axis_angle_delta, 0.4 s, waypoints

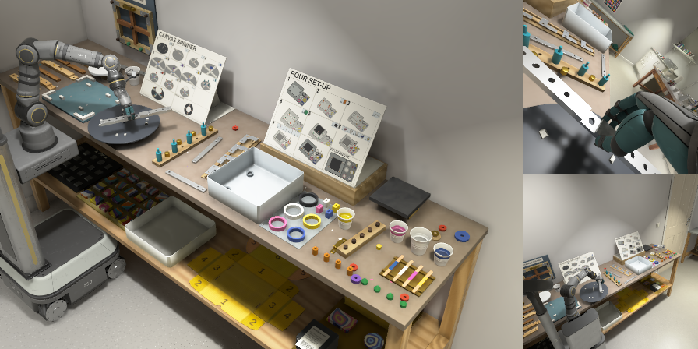R 278 -374 962, 7 -5 -100, -46 -89 1, 18, tips 13 22 104, 21 53 105, 5 53 105. Base. Camera -923 -2128 2248, 59 52 -61, 66 -75 -1

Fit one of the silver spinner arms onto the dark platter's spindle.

position: -0.5 7.8 0.0; rotation: 0.02 0.04 -1.00 15.7; gripper: 0.3; thumb: 0.3 2.8 -1.1; index: -0.2 -1.4 -0.5; middle: 0.0 -1.3 -0.6
base: 0.0 0.0 0.0
